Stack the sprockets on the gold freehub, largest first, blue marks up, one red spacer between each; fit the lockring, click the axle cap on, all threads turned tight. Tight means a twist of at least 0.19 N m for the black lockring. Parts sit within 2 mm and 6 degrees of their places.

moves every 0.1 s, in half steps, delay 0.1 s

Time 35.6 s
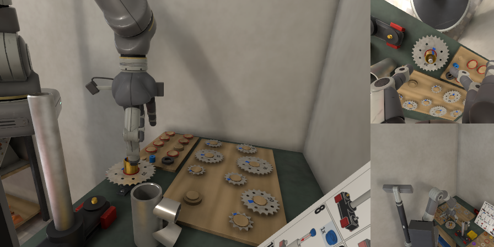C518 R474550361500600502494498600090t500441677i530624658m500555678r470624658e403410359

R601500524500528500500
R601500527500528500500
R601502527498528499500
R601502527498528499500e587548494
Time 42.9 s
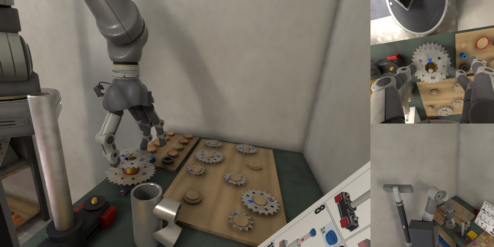C518 R467555360500600500550500586075t500449676i530595677m500548678r470595676e403409363

hold
hold
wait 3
R494500499495500493500
R491502500490500485500
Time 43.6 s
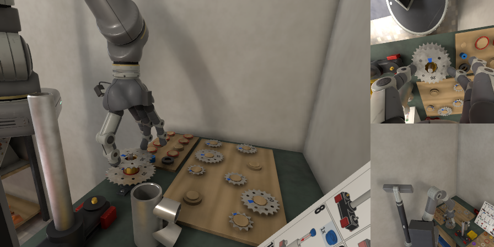C518 R468555360501600500550500586075t500449676i530595677m500547678r470595676e403409363

R490502502492500489500
R496504500
R500504496502500501500
R503502495503500504500
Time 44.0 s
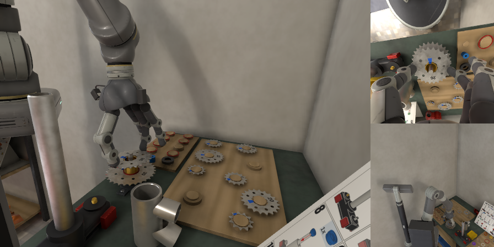C518 R467556360507600495550501586075t500449676i530595677m500547678r470595676e400408367

R502502496505500507500
R502502496506500510500
R499502497504500509500
hold
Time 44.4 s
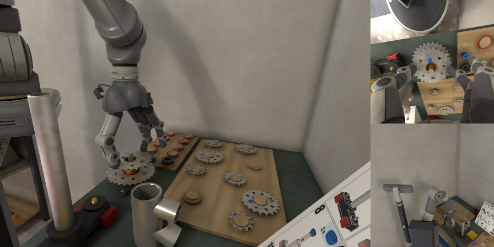C518 R467556360501600499550501586075t500449676i530595677m500547678r470595676e403409363

R498500499502500501500
hold
hold
hold
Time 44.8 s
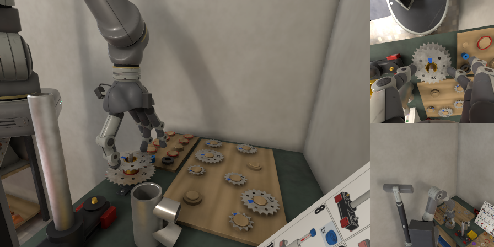C518 R468556360500600500550501586075t500449676i530595677m500547678r470595676e404410362

R496508498
R496518498
R498522499
R498522499
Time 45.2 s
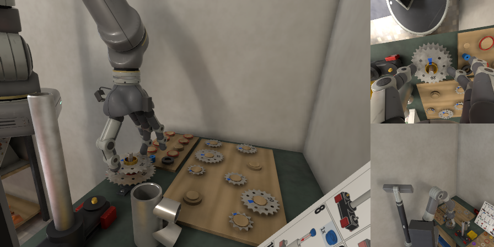C518 R467559360500600500550500586074t500449676i530595677m500547678r470595676e405410361

R496520498
R496518498
R498514499
Rt500509499m500487498
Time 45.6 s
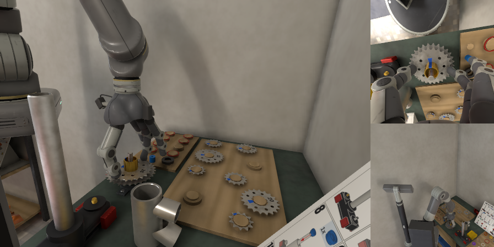C518 R467563359500600500550501586074t500449676i530595677m500547678r470595676e409412358

R498502499t500503500m500496500
Rt500499500m500501500
Rt500498500m500503500
Rt500497501m500504500
hold
Rt500497500
Rt500498500
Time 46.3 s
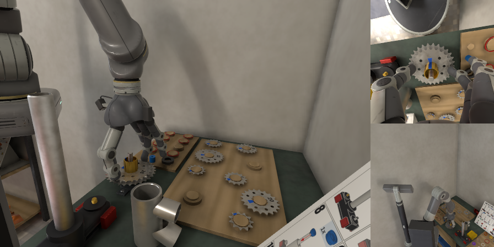C518 R468563360500600499550501586080t500447677i530595677m500549678r470595676e410412358

Rt500498500m500502500
hold
R498498499t500486499i500530480m500496498r500530481
R498482499t500494499m500488487
R498464499500496500500m500490489
R496446500500484500500m500502504
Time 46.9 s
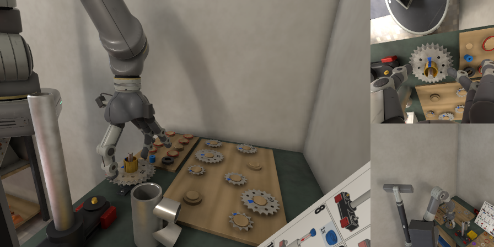C518 R468561360500600499550501587080t500439676i530620660m500542671r470621660e409412359

R499440506502472501500t500502500
R504452527502466501500t500507500
R510472549502462501500t500512500
R513492561500462500500t500512497
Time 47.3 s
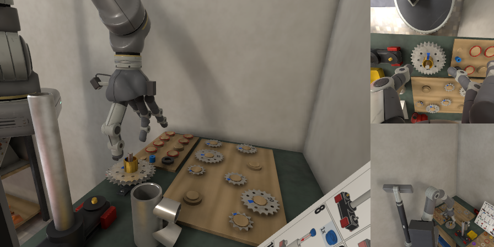C518 R468550364500600500530500595083t500443676i530624657m500549678r470625657e399408366

R513504566500464500500t500511493
R513510566503464499500t500511488
R513512566503464499500t500512485
R513514566503464499500t500509495i500499501m500493499r500499500
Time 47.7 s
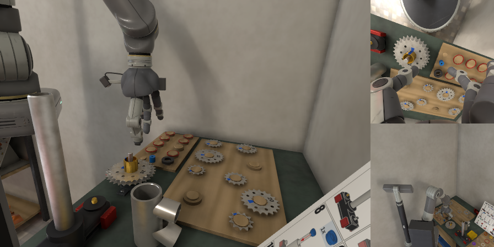C518 R472550379500600500502500600068t500458668i530624657m500549678r470625657e402409367

R513516566501464498500t500498501i500501500m500497499r500500499e552520478
R513516566501464498500t500498500m500490486r500501499e556522480
R514514564503464499500m500489482e558522488
R511516565502464501500t500500498m500491486e559524495
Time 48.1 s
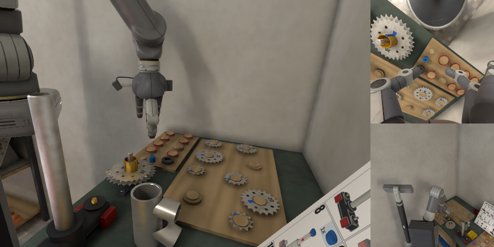C518 R475554393500600500474500596054t500461664i530625656m500539670r470625656e411411364

R511516565501464498500t500500497m500497494e560526498
R514516564501464498500e560528502
R514516564501464498500t500501497e562528506
R513516566501464498500t500501498
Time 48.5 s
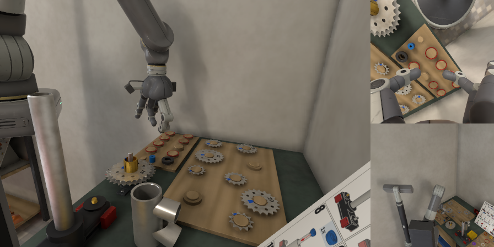C518 R479557408500600500448500585048t500462660i530625656m500533660r470625657e421416364

R513514566503464499500t500502501m500499500
R514516564503464499500t500501503i500497503m500495498r500497503
R514516564501464498500t500500501i500499500m500499500r500499500
R514516564501464498500t500501498m500501500
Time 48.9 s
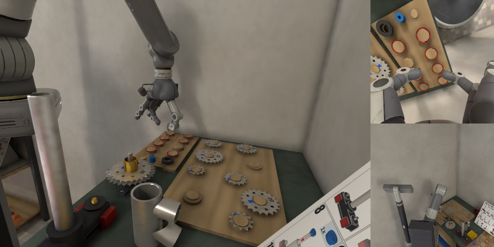C518 R482561423500600501426499567044t500464660i530624657m500531659r470624657e432421367

R513516566501464498500t500501498i500501499r500501499
R512518563501464498500i500503497r500503497
R511522560501464498500i500503497r500503497
R507530542501470498500i500505496r500505496
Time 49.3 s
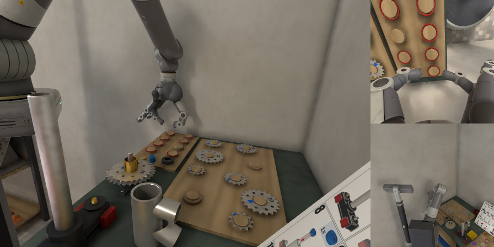C518 R485564437500600501410500544045t500465658i530621660m500533660r470621660e442428372

R502534522501478498500i500503497r500503497
R501520507501488498500i500505496
Ri500505496r500505496
R498500499r500503497
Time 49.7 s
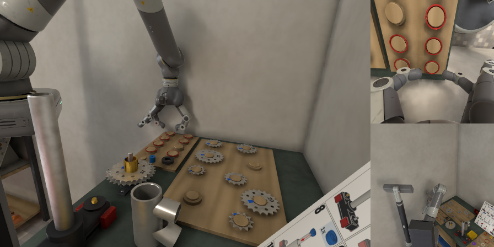C518 R487570442501600501405500530045t500465658i530621660m500533660r470620661e449433376

Ri500502498
R498504499r500505496
R496514498r500505496
R496524500
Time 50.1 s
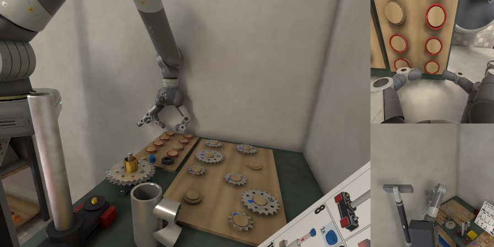C518 R486570442501600501405500531045t500465658i530625657m500533660r470621660e449433376

R496524500
R498518499
R498510499
R498506499
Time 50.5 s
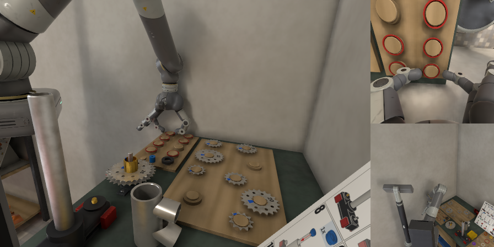C518 R486575442501600501405500531045t500465658i530625657m500533660r470624657e451436378

hold
hold
Rt500502500m500496500
Rt500510500m500490500
Rt500507500m500494500
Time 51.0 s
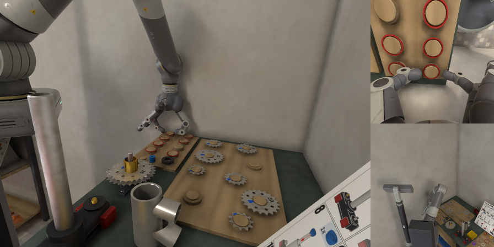C518 R486575442501600501405500531044t500465658i530625657m500532660r470624657e451436378

Rt500505500m500495500
Rt500499500m500499500
Rt500500499i500495504m500497499r500498502
Ri500493506r500495504
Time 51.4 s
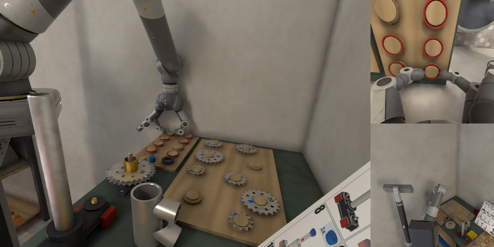C518 R486575442501600501405500531033t500470658i530625657m500526660r470624657e451436378

R498500499t500502499i500493506m500497499r500494505
R498496499i500492506r500495504
R498492499m500497499r500494505
R499488497i500495503r500494504
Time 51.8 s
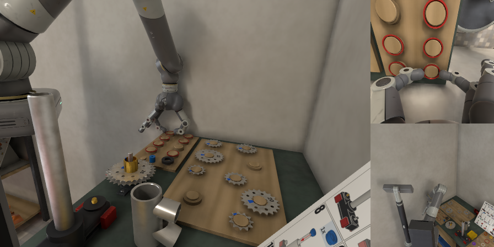C518 R486574442501600501405500531033t500470658i530615665m500526660r470618662e451436378

R498476492502504501500i500497502r500496503
R494464481502510501500
R487464457500520500500i500499501r500497502
R482470436499530502500i500499501r500498501
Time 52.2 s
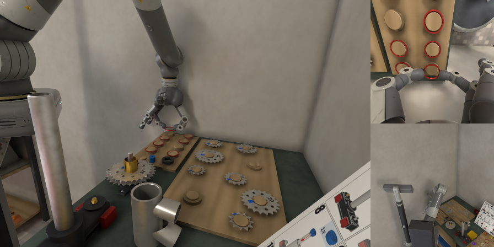C518 R486568439501600502407500536033t500470658i530611667m500526660r470613666e447432375

R481476424499534502500
R481482420500536500500r500499500
R481484420500536500500
R481482420499536502500
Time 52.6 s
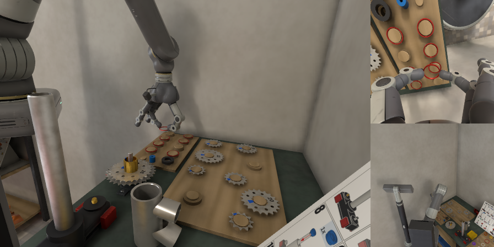C518 R482563425501600502417500556033t500470658i530611668m500526660r470611667e436424368

R481482420499534502500e462482473
R480482422499534502500e461484475
R479482421499536502500
R479482421499534502500
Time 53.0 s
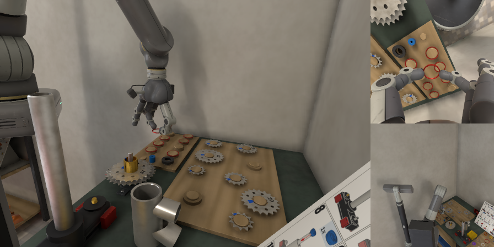C518 R478559405500600502439499579033t500470658i530611668m500526660r470610668e424417362

R480482422499534502500
R481482420498534499500
R481484420498534499500
R479484421499536502500
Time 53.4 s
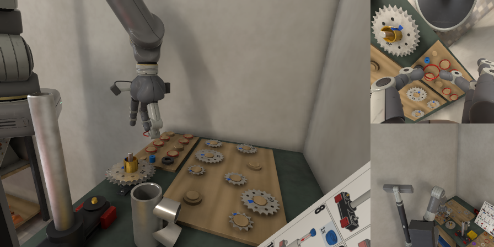C518 R474555387501600501462499592033t500470658i530611668m500526660r470610668e411412361

R479484421499536502500
R480486419499534502500
R480492419499534502500
R479502423497534501500
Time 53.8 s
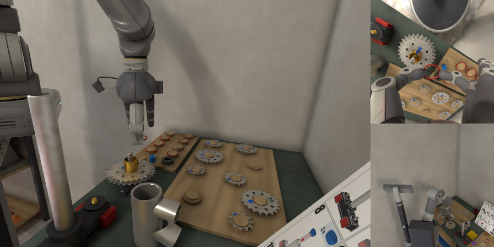C518 R470552370500600501488499599033t500470658i530611668m500526660r470610668e402409363

R483520446498534499500
R489538469500532500500
R496538486499518502500
R497528496
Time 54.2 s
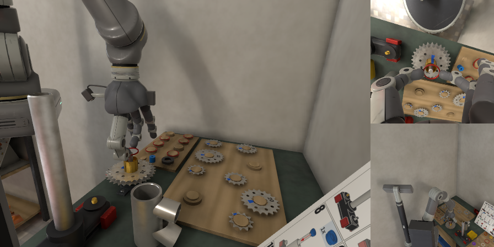C518 R467557360500600501513499599032t500470658i530611668m500526660r470610668e403410360

R497514501498500499500
hold
hold
hold
hold
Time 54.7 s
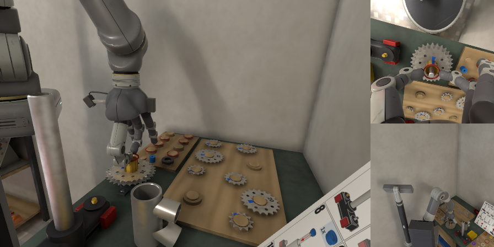C518 R467560360500600500513500599032t500470658i530611668m500526660r470610668e406411357

R496502498
R496504498503500499500
R496506498
hold
R497506501
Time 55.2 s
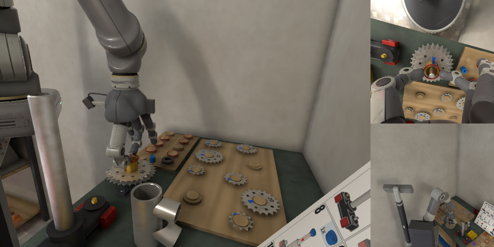C518 R467561359500600501513499599032t500470658i530611668m500526660r470610668e406412356

R497506501
R498504499
hold
hold
R498508499
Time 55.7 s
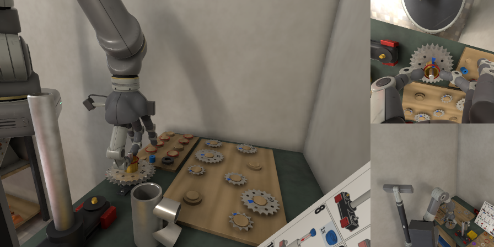C518 R467561360500600501513499599032t500470658i530611668m500526660r470610668e407412356

R498516499
R498520499
R496518498
R496518498
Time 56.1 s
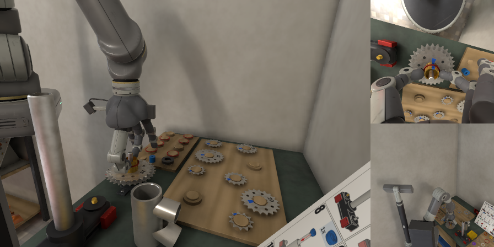C518 R467564359500600501513499599033t500470658i530611668m500526660r470610668e409413354

R497518501
R497512501
R498506499t500501499
Rt500501500m500499500
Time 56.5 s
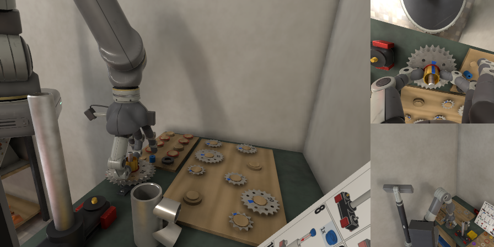C518 R467568360500600501513499599032t500470658i530611668m500526660r470610668e412415352

Rt500499500m500501500
Rt500498500m500503500
Rt500496500m500504500
Rt500495500m500505500
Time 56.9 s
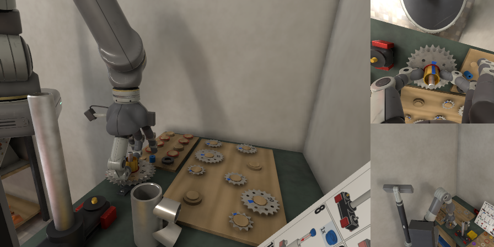C518 R467568360500600501513499599034t500469658i530611668m500526660r470610668e413415352

Rt500497500i500505496m500504500r500505497
Rt500499500i500509493r500510493
R498498499t500496502i500511492m500506504r500510493
R498484499t500493509i500508493m500514516r500508493
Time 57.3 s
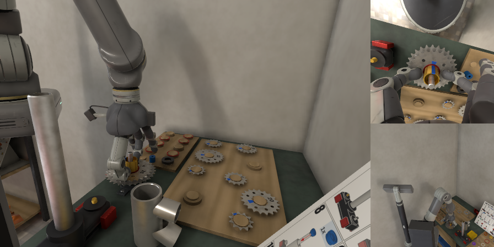C518 R467568360500600501513499599043t500465658i530615665m500531660r470615665e413415352

R498464499500502500500t500486517i500505496m500511515r500505496
R496442498500512500500m500509512r500504497
R502428501500524500500i500504496m500508507
R526434519500530500500i500502498m500504503e481488526
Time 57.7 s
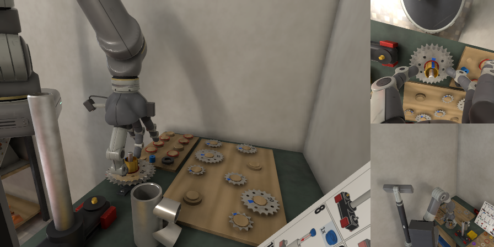C518 R467560359500600501517499598069t500453673i530622659m500545676r470624657e406411357

R555450536500530500500i500502498m500501500e517504502
R576474545501530503500t500500499i500504497e552518482
R584492551502530501500
R586500555500530500500i500502498
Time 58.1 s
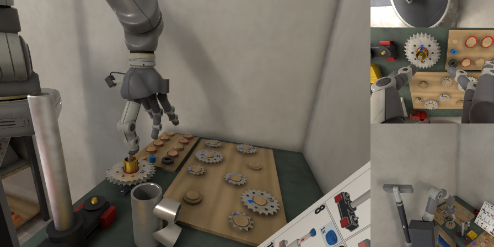C518 R478549366500600500539500592075t500450676i530623659m500548679r470625657e405410361

R586500555500530500500
R586500555501528498500
R586500555499528497500
R585500554499530497500
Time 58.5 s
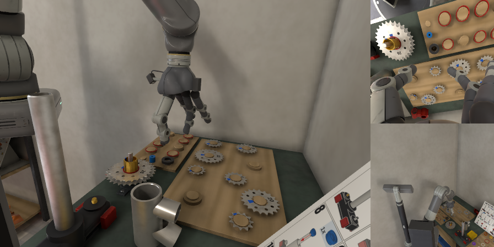C518 R498549379499600501560500580076t500449676i530625656m500548678r470625657e421417359

R585504554501530498500
R578518550501530498500
R566536542499530497500e579554517
R541556526499528497500e566550512
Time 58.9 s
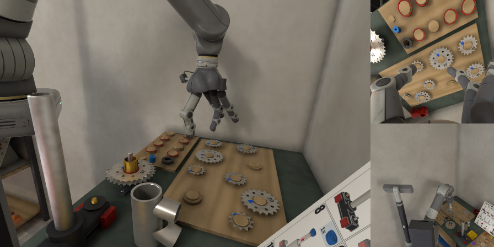C518 R517550390499600500577501564076t500449676i530625656m500548678r470625657e437425363

R517566511501528498500
R504560502501524498500
R498546499502518496500
R497524496
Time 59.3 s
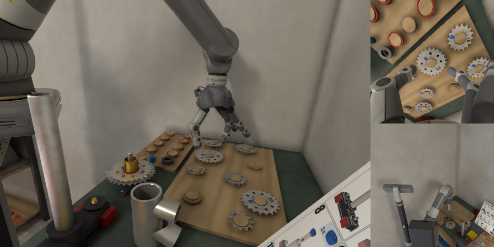C518 R523563395499600500589501546076t500449676i530625656m500549678r470625657e448434366

R496506498501502498500
hold
hold
R498514499
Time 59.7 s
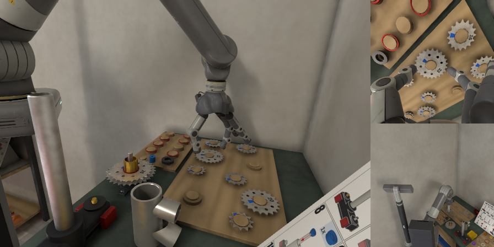C518 R523566394500600500591500542076t500449676i530625657m500549678r470625657e449434366

R498526499
R498528499
R496518498
R496510498
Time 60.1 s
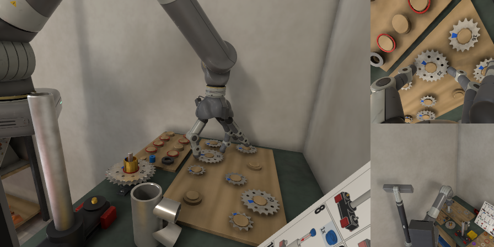C518 R523570394500600500590500543076t500449676i530625657m500549678r470625657e451436366

hold
R498508499m500499500
Rt500507493m500500499
hold
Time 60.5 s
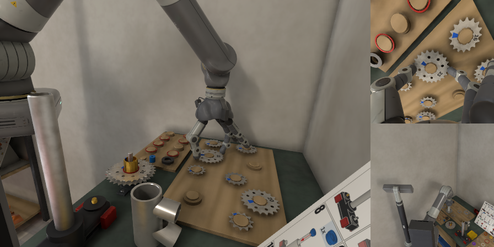C518 R523571394500600500590500543076t500449675i530625657m500549678r470625657e451437366

Rt500507493
Rt500505497m500497501
Rt500504501i500496503m500490500r500498502
Rt500505502i500493506m500488499r500495505
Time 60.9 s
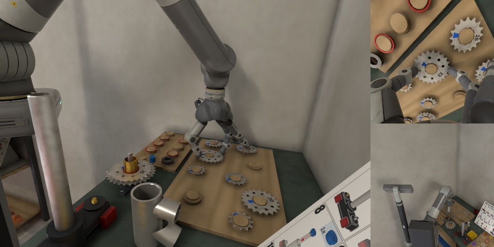C518 R523571394500600500590500543072t500455669i530625657m500550678r470625657e451437366

R498502499t500506501i500493506m500487499r500492506
R498500499t500509498i500492506m500487499r500492506
R496500498t500510497i500492506m500486499r500492506
R498500499t500509497i500492506m500488499r500492505
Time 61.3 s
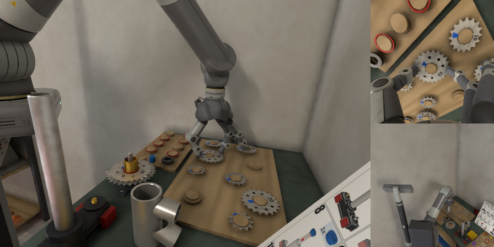C518 R523571394500600500590500543065t500456670i530616664m500544677r470616664e451437366

R498496499t500509497i500492505m500486498r500492505
R500492500i500492505r500492505
R496482498i500492505r500492505
R489470494i500492505r500492505
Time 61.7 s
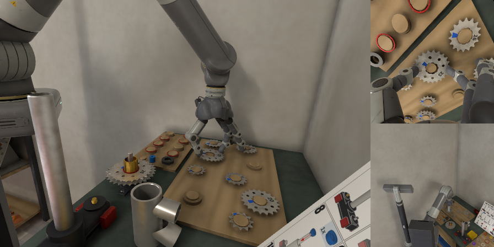C518 R523569394500600500590500543065t500456669i530606671m500545678r470606671e450436366

R471460482500504500500i500493503r500492504
R449460468500506500500
R432464457500506500500i500497501
R422468450500506500500i500497501r500497501
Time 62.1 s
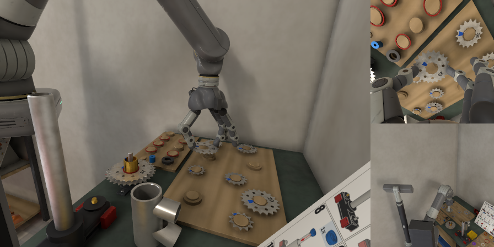C518 R515561389501600500592499540065t500456669i530598675m500545678r470597675e443429364

R419470448499506502500
R417470447499506502500
R417470447499506502500
R417472447501508503500
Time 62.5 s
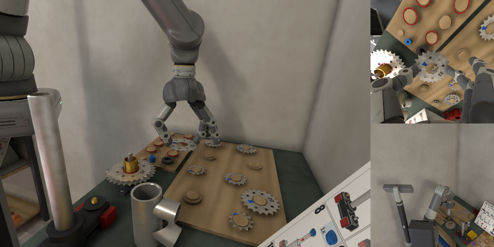C518 R497554378501600500593499536065t500456669i530595676m500545678r470595676e426418363

R417474447501508503500
R417476447499506502500
R418482450500506500500
R422492452502506501500
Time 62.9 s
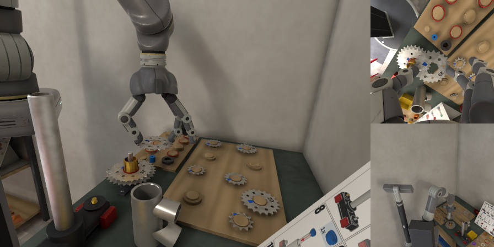C518 R479548367501600500595499531065t500456669i530595676m500545678r470595676e408410366

R439510461501506503500
R463532476499506502500
R483540489499506502500
R495532497499502502500e534512470
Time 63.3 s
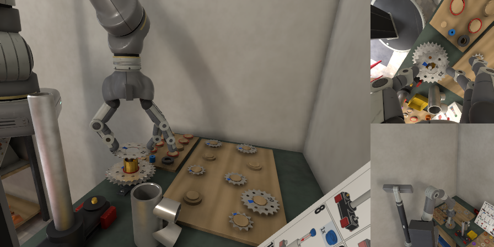C518 R468552360501600500597499526065t500457669i530595676m500545678r470595676e401408368

R496520498
hold
hold
hold
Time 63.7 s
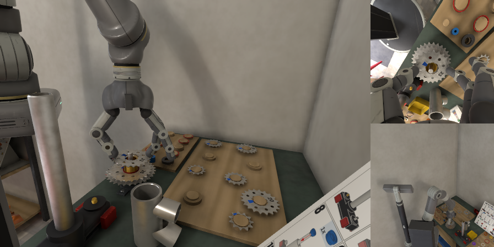C518 R468556359500600500597500526065t500457669i530595676m500545678r470595676e404410364

hold
hold
R499500497
hold
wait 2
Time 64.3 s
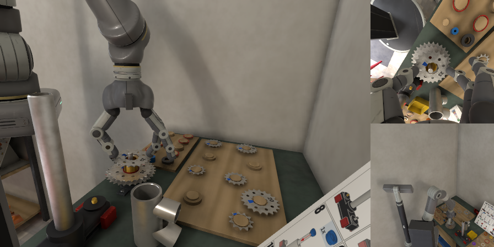C518 R468556359500600500597500526065t500457669i530595676m500545678r470595676e404410364

R492502502494500490500
R487504502487500482500
R487504502490500485500
R494504499498500495500
